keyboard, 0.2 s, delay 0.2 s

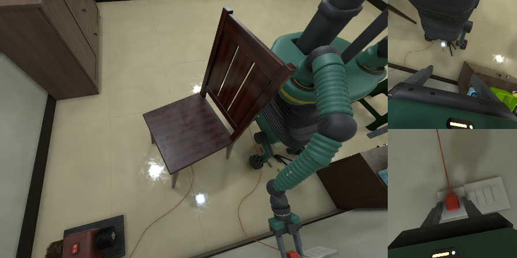R 429 774 -143, 23 38 -90, 97 0 25, 58. L 910 630 338, 0 100 0, 95 0 30, 110. Base. Camera 1329, 5 89 46, 100 -5 0

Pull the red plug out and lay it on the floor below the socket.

-
